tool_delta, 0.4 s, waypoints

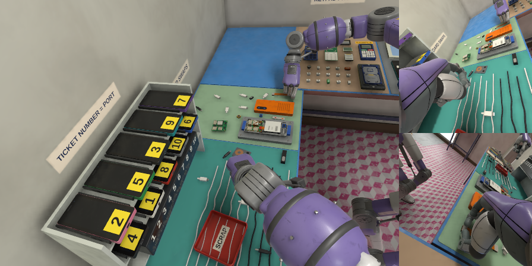R 287 720 857, -1 100 -3, -30 -3 -95, 2, tips 17 34 107, 19 57 109, 6 44 63, -10 43 56. L 33 588 371, -3 99 12, 21 12 -97, 0, tips 33 -78 94, 29 -110 122, 5 -40 64, -10 -37 59. Base. Camera 719, -11 71 69, 99 15 0

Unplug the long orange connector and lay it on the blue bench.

R500501494500500500504t500496500i501503500m500500500r500499500 L500500500t500499500i500500500m500500500r500500500 B500500500
